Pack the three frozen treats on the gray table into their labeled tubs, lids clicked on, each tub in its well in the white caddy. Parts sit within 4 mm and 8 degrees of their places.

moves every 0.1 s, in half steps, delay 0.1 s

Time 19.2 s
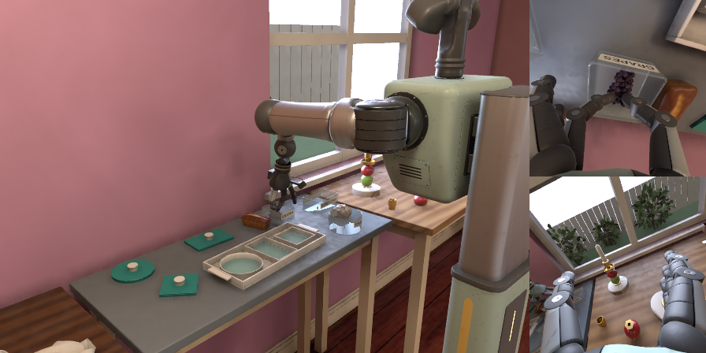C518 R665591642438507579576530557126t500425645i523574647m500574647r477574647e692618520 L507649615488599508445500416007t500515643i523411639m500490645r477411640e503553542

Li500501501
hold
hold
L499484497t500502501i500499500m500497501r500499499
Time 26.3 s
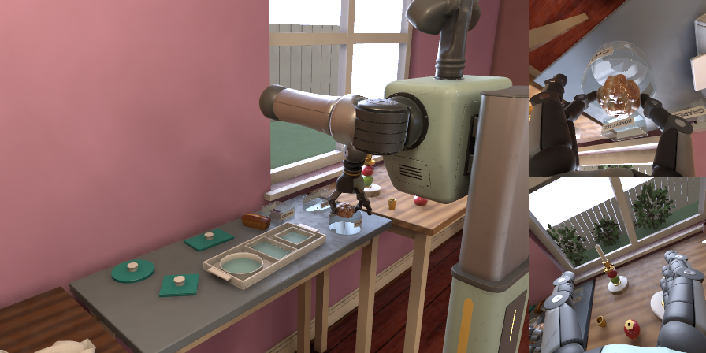C518 R665591642438507579576530557126t500425645i523574647m500574647r477574647e692619521 L565643591496596529401500485055t500540645i523422645m500467646r477422645e506545545

hold
hold
hold
L499500497t500496500m500506499
Lt500501500m500500501
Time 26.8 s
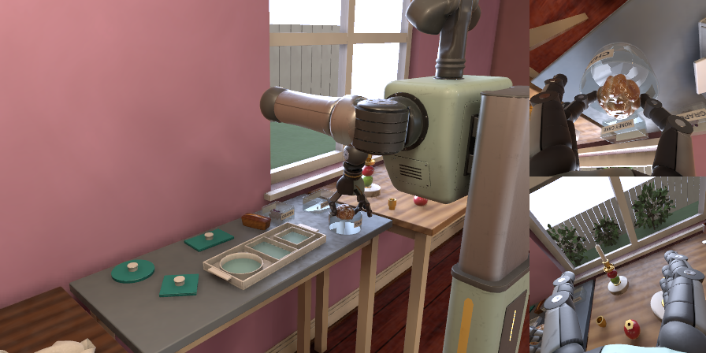C518 R665591642438507579576530557126t500425645i523574647m500574647r477574647e692619521 L565644591495596529401500484056t500540645i523422645m500467646r477422645e507545545

L499502497m500499500
hold
L499496497t500501500m500500499
L499490497t500501500m500499500
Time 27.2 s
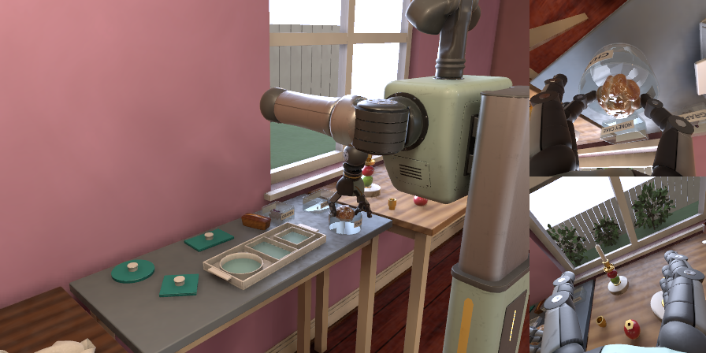C518 R665591642438507579576530557126t500425645i523574647m500574647r477574647e692619520 L565644591495596529401500484060t500541645i523422645m500464647r477422645e507546545

L499488497t500505500i500498499m500495500r500498499
L499490497t500507500i500487493m500492500r500487493
L499494497t500509500i500476484m500494500r500476484
Lt500503500m500497500
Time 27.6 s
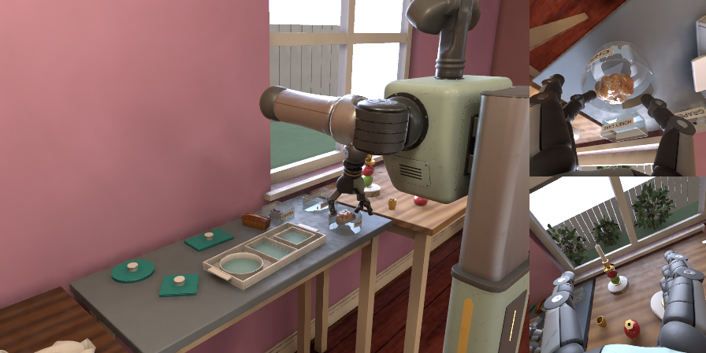C518 R665591642438507579576530557126t500425645i523574647m500574647r477574647e692619520 L565642591495596529401500484071t500547645i523411639m500458647r477411639e506545545

Lt500499500i500487490
Lt500497500
Lt500504500m500506499r500498499
L503498499t500499500i500503503m500513499r500502502
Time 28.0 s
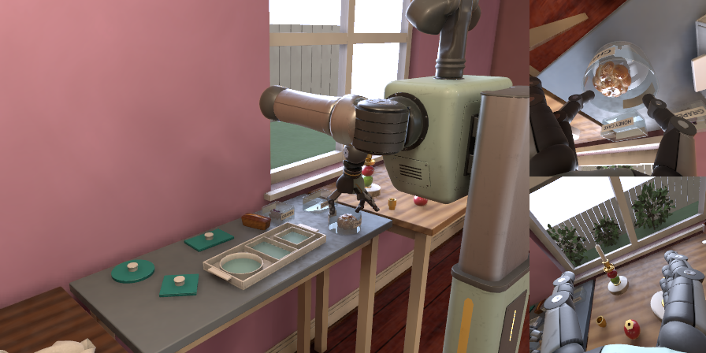C518 R665591642438507579576530557126t500425645i523574647m500574647r477574647e692619521 L565642591495596529401500484071t500547645i523398629m500459647r477398629e506544545

L503498502t500494500i500506505m500518498r500506505
L504498505t500491500i500506505m500516498r500506505
L504500505t500490499i500506505m500513498r500506505
L504500505t500500499i500495495m500498502r500495496
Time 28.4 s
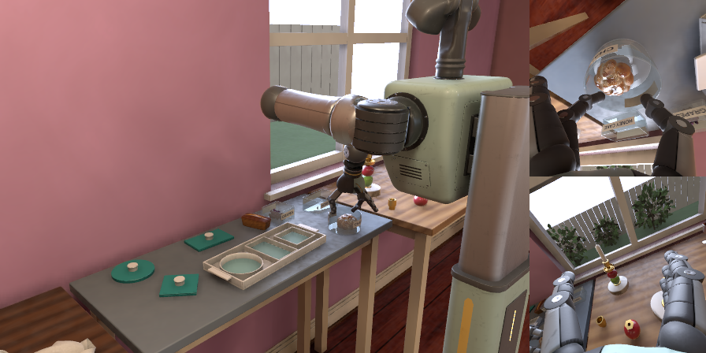C518 R665591642438507579576530557126t500425645i523574647m500574647r477574647e692619521 L566642592495596529401500484046t500541645i523404634m500477644r477403634e507545545

L505500508t500499500m500498502
L505502508t500497500m500500502
L505504508t500492500m500504500
L504504505t500489500m500505500
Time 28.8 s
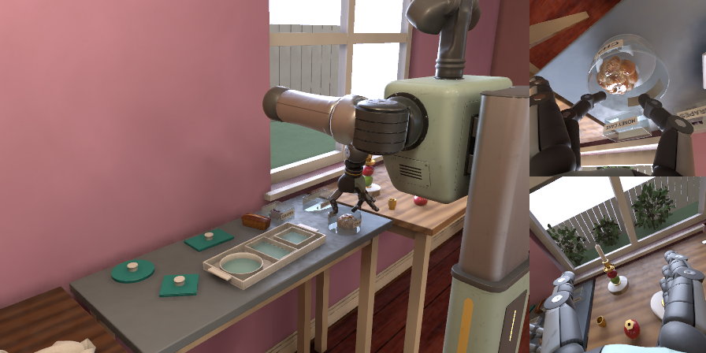C518 R665591642438507579576530557126t500425645i523574647m500574647r477574647e692619521 L567643595496596528401500484043t500538645i523402633m500477647r477398630e509545547

L502506504t500488500m500504500
L502510504t500488500
L503512502t500492500m500501500
L502512501t500498500i500496497m500505499r500501500
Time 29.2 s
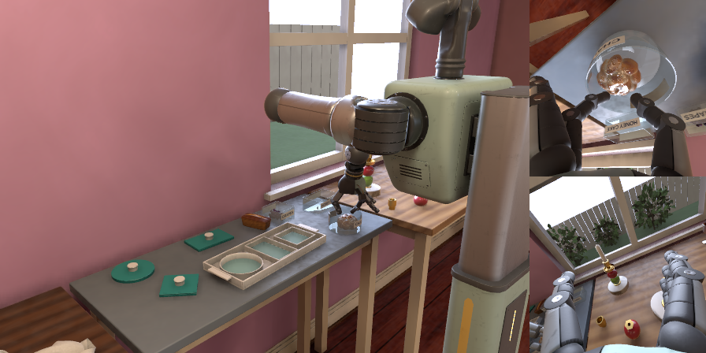C518 R665591642438507579576530557126t500425645i523574647m500574647r477574647e692619520 L567645596496596529401500484026t500525645i523402633m500482646r477398629e510547547

L501512498t500496499i500499499m500510497r500503503
L499514497499500502500t500498499i500502501m500509498r500505504
L499510497t500496499i500504503m500504499r500506505
L495504492t500496499i500506505m500503499r500506505
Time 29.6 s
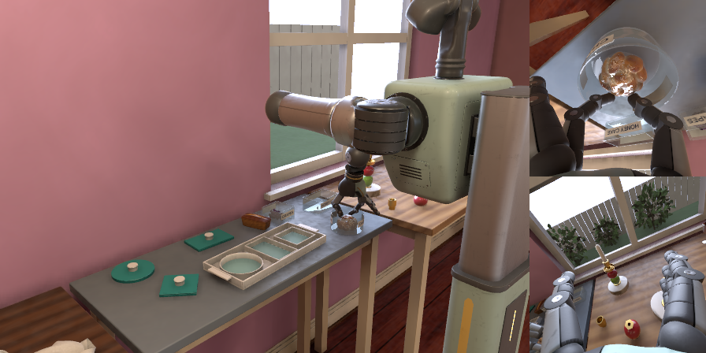C518 R665591642438507579576530557126t500425645i523574647m500574647r477574647e692619521 L568647596495596528401500484017t500524644i523402633m500489644r477401632e510548548

L492502486t500495499i500506505m500503499r500506505
L487502483t500495499i500507505m500504499r500507505
L485500482i500504503m500502499
L487500483t500499500i500503502m500499500r500503502
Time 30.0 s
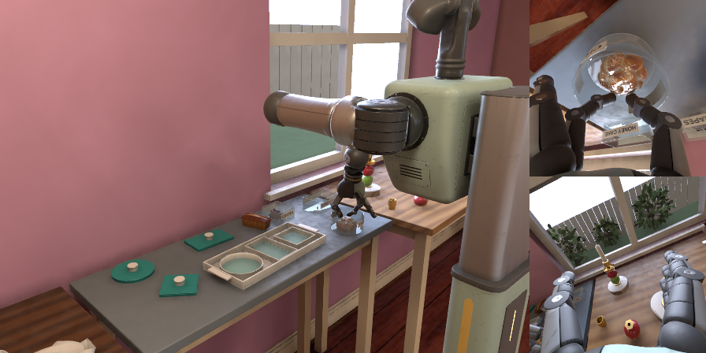C518 R665591642438507579576530557126t500425645i523574647m500574647r477574647e692619521 L565648593495596528401500484012t500520643i523409639m500491644r477410639e508548546

L489500484t500501500m500496501r500502501
L493500489t500502501i500498498m500495502r500500499
L497498493t500501501i500489491m500491503r500487490
L499488495i500488490m500490503r500488491e500488500
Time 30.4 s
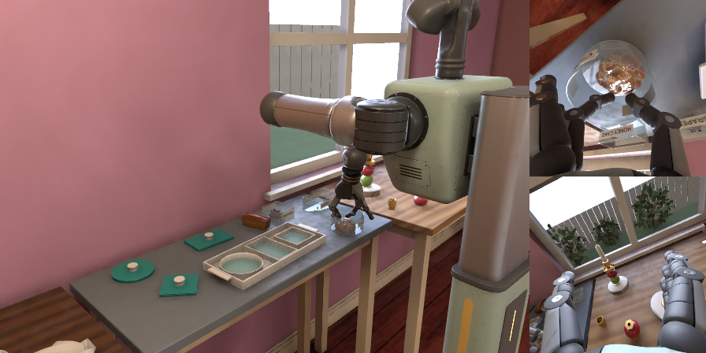C518 R665591642438507579576530557126t500425645i523574647m500574647r477574647e692619521 L564648591495596528401500484017t500521644i523408637m500486645r477409638e506548545

L499478497t500500501i500490492m500491503r500489491e502478501
L499480497m500497501
L501488498m500501500
hold
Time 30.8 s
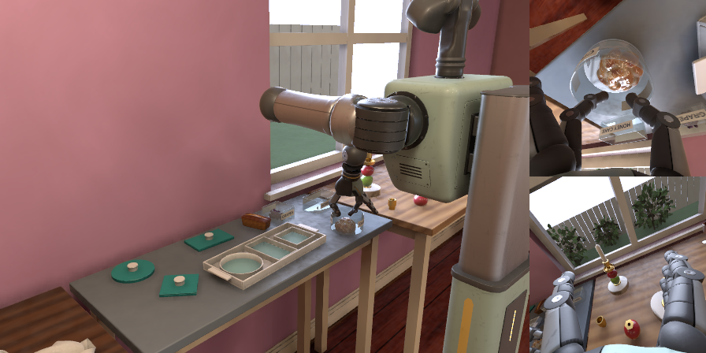C518 R665591642438507579576530557126t500425645i523574647m500574647r477574647e692618520 L564644591495596528401500484024t500521645i523398629m500479647r477398629e506545545

hold
hold
L507498485
L510500476
L509504477
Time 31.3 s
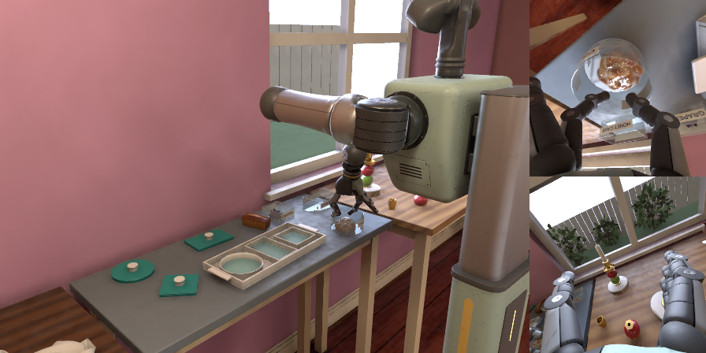C518 R665591642438507579576530557126t500425645i523574647m500574647r477574647e692618520 L564644590495596528401500484023t500521645i523398629m500481647r477398629e507545545

L508508484
L503514490
L502516497
L503510502
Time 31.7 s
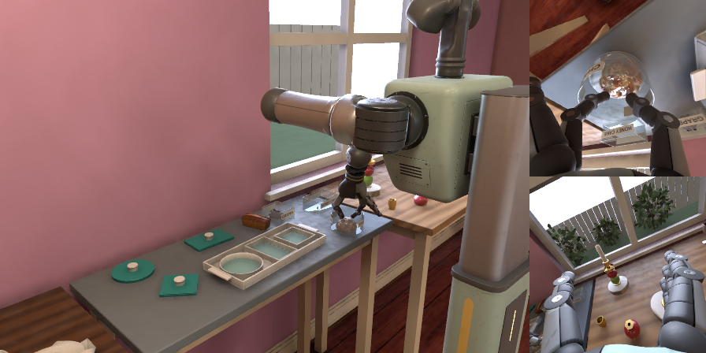C518 R665591642438507579576530557126t500425645i523574647m500574647r477574647e692618520 L566646587495596528401499484024t500521645i523398629m500480647r477398629e507547545

L508508507t500499500
L509506512t500498500
L509504512501500498500
L508502507
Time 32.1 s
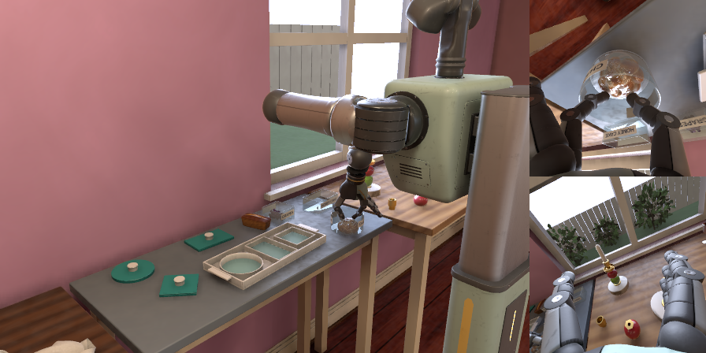C518 R665591642438507579576530557126t500425645i523574647m500574647r477574647e692618520 L568647590495596528401499484024t500522645i523398629m500481647r477398629e509548547

L503498502t500498500
L500488500
L500478500
L499480497
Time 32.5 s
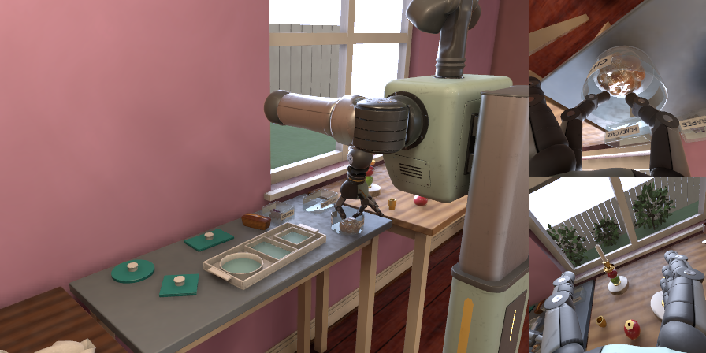C518 R665591642438507579576530557126t500425645i523574647m500574647r477574647e692618520 L568646591495596529401500484021t500520645i523398629m500481647r477398629e509547547

L500488496t500501500
L499494497
hold
hold
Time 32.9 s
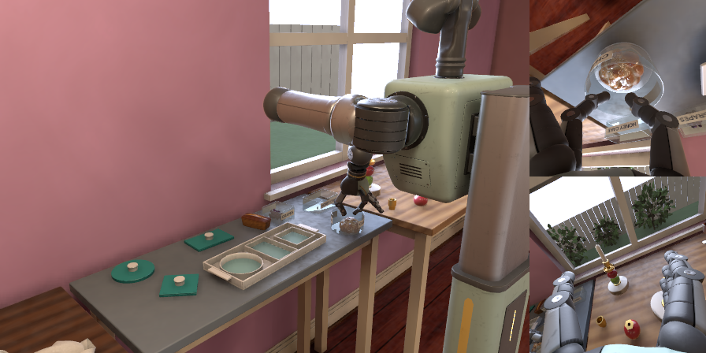C518 R665591642438507579576530557126t500425645i523574647m500574647r477574647e692618520 L568644591495596529401500484022t500520645i523398629m500481647r477398629e509546547

hold
L501498494
L502500489
L503506490
L502512492
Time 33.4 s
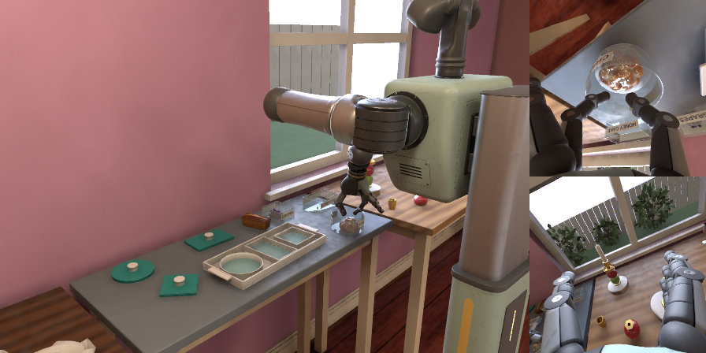C518 R665591642438507579576530557126t500425645i523574647m500574647r477574647e692618520 L569644590495596529401500484022t500521645i523398629m500481647r477398629e509546547

L500516496
L498516499
L496510502
L493508508500500500500
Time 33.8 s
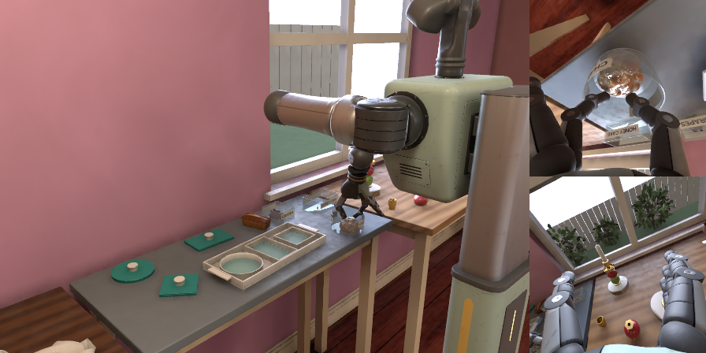C518 R665591642438507579576530557126t500425645i523574647m500574647r477574647e692618520 L568647590495596529401500484023t500522645i523398629m500481647r477398629e509548547

L489504510
L487502511
L491500506
L496496502
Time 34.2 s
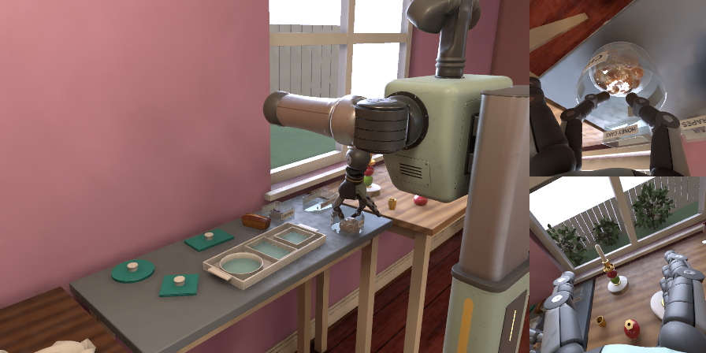C518 R665591643438507579576530557126t500425645i523574647m500574647r477574647e692618520 L566648592495596529401500484023t500521645i523398629m500480647r477398629e508549546

L498486499
L499476497
L499480497
L499488497e504486505
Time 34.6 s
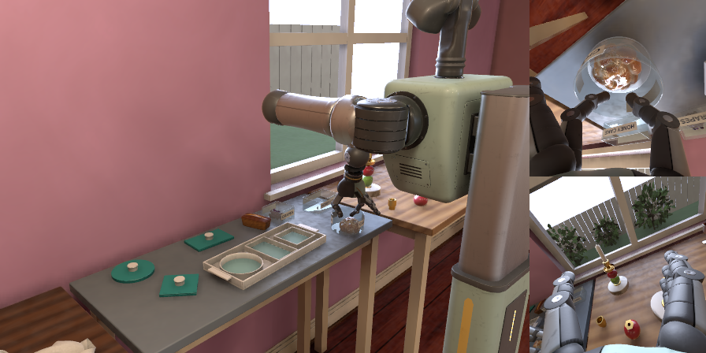C518 R665591642438507579576530557126t500425645i523574647m500574647r477574647e692618520 L566645593495596529401500484023t500521645i523398629m500481647r477398629e508547546

hold
hold
hold
L502498492496490500500
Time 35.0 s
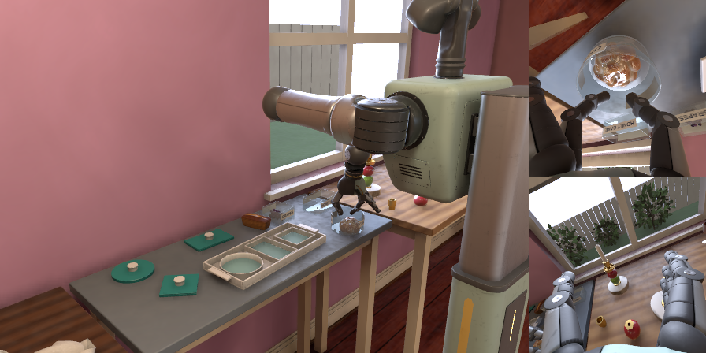C518 R665591642438507579576530557126t500425645i523574647m500574647r477574647e692618520 L566644593495596529401500484023t500521645i523398629m500481647r477398629e508545546

L508498484492478498500
L513498475489472495500e521488512
L513498471487468494500e524478515
L511500474487466494500e528472515
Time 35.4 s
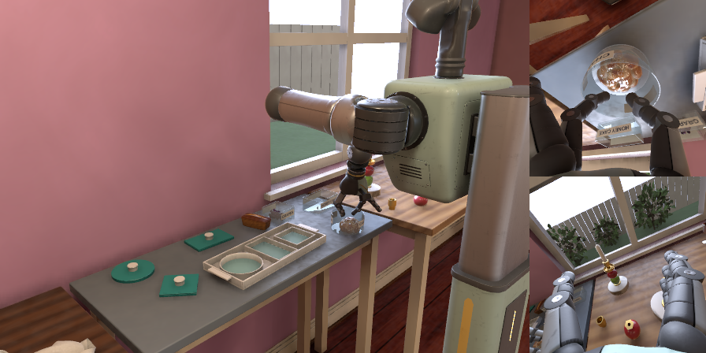C518 R665591642438507579576530557126t500425645i523574647m500574647r477574647e692618520 L568644589493597521405500468023t500521645i523398629m500481647r477398629e512543549

L508504479487468494500e523478512
L504510486489474495500e518498509
L501512494492478498500
L500512496
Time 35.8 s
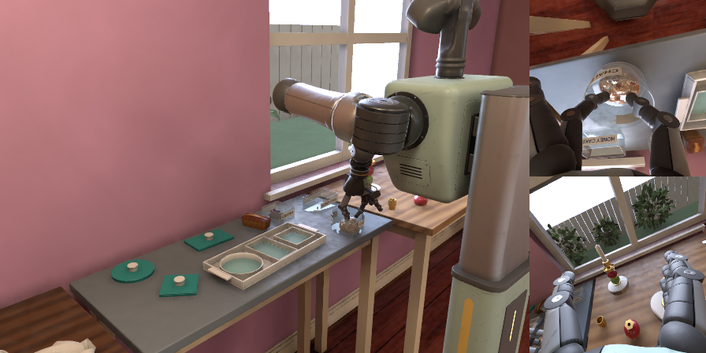C518 R665591642438507579576530557126t500425645i523574647m500574647r477574647e692619521 L570646585493599511415500447023t500521645i523398629m500481647r477398629e516541551

L499512497498496499500
L497512501
L495510504t500499500
L493508508500502500500m500501500
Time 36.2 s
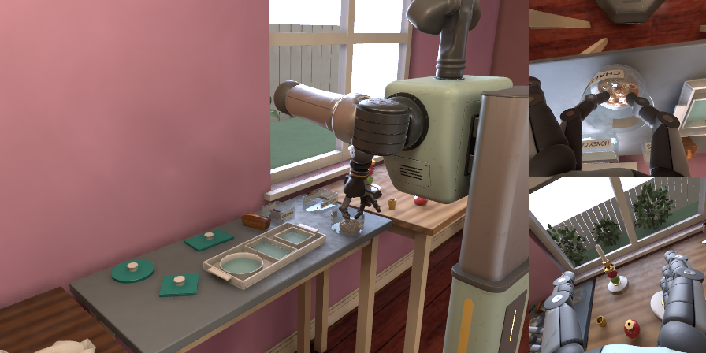C518 R665591642438507579576530557126t500425645i523574647m500574647r477574647e692619521 L570647586493599510417500444023t500521645i523398629m500480647r477398629e516542551

L492506509
L492506509
L494504506
L493504503
